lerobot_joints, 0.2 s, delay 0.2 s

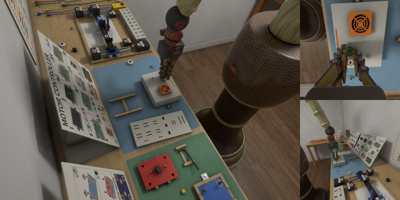R joints 4 27 34 98 1 20 -102, 539 -34 77, 1 1 -100, 99 12 1, 12. Torso joints 378. Base. Camera 839 538 755, -24 -54 -81, -96 27 10
{"j1.pos": 4.1, "j2.pos": 27.3, "j3.pos": 34.0, "j4.pos": 98.0, "j5.pos": 1.1, "j6.pos": 20.1, "j7.pos": -102.3, "grip.pos": 9, "t1.pos": 378.0, "forward.pos": 0.0, "left.pos": 0.0, "turn_left.pos": 0.0}

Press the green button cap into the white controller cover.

{"j1.pos": 4.3, "j2.pos": 27.4, "j3.pos": 34.0, "j4.pos": 97.9, "j5.pos": 1.0, "j6.pos": 20.1, "j7.pos": -102.4, "grip.pos": 5, "t1.pos": 378.0, "forward.pos": 0.0, "left.pos": 0.0, "turn_left.pos": 0.0}
